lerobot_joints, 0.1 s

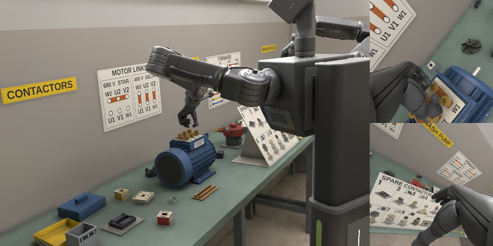R joints 170 73 -134 134 -83 81 -124, 384 -264 431, 0 0 -100, 100 0 0, 81, tips 13 -10 103, 18 89 104, 3 90 105, -11 90 102, -24 88 86. L joints 113 38 -125 108 71 -61 89, 531 161 205, -17 -4 -98, -96 -22 17, 13, tips 15 -22 90, 14 -57 91, 6 -37 62, -9 -34 55, -18 -33 50. Torso joints 769. Base. Camera -792 933 599, 85 -48 -23, -50 -86 -7
{"right_j1.pos": 170.0, "right_j2.pos": 73.2, "right_j3.pos": -134.0, "right_j4.pos": 134.1, "right_j5.pos": -83.3, "right_j6.pos": 80.6, "right_j7.pos": -124.3, "right_grip.pos": 100, "right_thumb_x.pos": 12.6, "right_thumb_y.pos": -10.4, "right_thumb_z.pos": 103.3, "right_index_x.pos": 17.7, "right_index_y.pos": 89.0, "right_index_z.pos": 104.3, "right_middle_x.pos": 3.3, "right_middle_y.pos": 89.6, "right_middle_z.pos": 105.3, "right_ring_x.pos": -10.5, "right_ring_y.pos": 89.9, "right_ring_z.pos": 102.2, "right_little_x.pos": -23.7, "right_little_y.pos": 87.9, "right_little_z.pos": 85.8, "left_j1.pos": 112.8, "left_j2.pos": 38.4, "left_j3.pos": -125.4, "left_j4.pos": 108.4, "left_j5.pos": 71.5, "left_j6.pos": -61.4, "left_j7.pos": 88.9, "left_grip.pos": 16, "left_thumb_x.pos": 14.5, "left_thumb_y.pos": -21.8, "left_thumb_z.pos": 90.2, "left_index_x.pos": 14.3, "left_index_y.pos": -57.1, "left_index_z.pos": 91.2, "left_middle_x.pos": 5.6, "left_middle_y.pos": -36.8, "left_middle_z.pos": 62.1, "left_ring_x.pos": -8.5, "left_ring_y.pos": -34.0, "left_ring_z.pos": 55.3, "left_little_x.pos": -18.1, "left_little_y.pos": -32.9, "left_little_z.pos": 50.1, "t1.pos": 769.3, "forward.pos": 0.0, "left.pos": 0.0, "turn_left.pos": 0.0}

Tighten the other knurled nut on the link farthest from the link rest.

{"right_j1.pos": 170.0, "right_j2.pos": 73.2, "right_j3.pos": -133.9, "right_j4.pos": 134.0, "right_j5.pos": -83.3, "right_j6.pos": 80.6, "right_j7.pos": -124.3, "right_grip.pos": 100, "right_thumb_x.pos": 12.5, "right_thumb_y.pos": -10.3, "right_thumb_z.pos": 103.3, "right_index_x.pos": 17.8, "right_index_y.pos": 89.0, "right_index_z.pos": 104.3, "right_middle_x.pos": 3.3, "right_middle_y.pos": 89.6, "right_middle_z.pos": 105.3, "right_ring_x.pos": -10.6, "right_ring_y.pos": 89.9, "right_ring_z.pos": 102.2, "right_little_x.pos": -23.7, "right_little_y.pos": 87.8, "right_little_z.pos": 85.8, "left_j1.pos": 112.5, "left_j2.pos": 32.7, "left_j3.pos": -125.2, "left_j4.pos": 104.5, "left_j5.pos": 76.2, "left_j6.pos": -72.0, "left_j7.pos": 111.7, "left_grip.pos": 16, "left_thumb_x.pos": 15.2, "left_thumb_y.pos": -21.5, "left_thumb_z.pos": 90.6, "left_index_x.pos": 14.1, "left_index_y.pos": -57.5, "left_index_z.pos": 91.6, "left_middle_x.pos": 5.6, "left_middle_y.pos": -36.8, "left_middle_z.pos": 62.2, "left_ring_x.pos": -8.6, "left_ring_y.pos": -34.1, "left_ring_z.pos": 55.4, "left_little_x.pos": -17.8, "left_little_y.pos": -32.9, "left_little_z.pos": 49.3, "t1.pos": 768.9, "forward.pos": 0.1, "left.pos": 0.1, "turn_left.pos": 0.0}
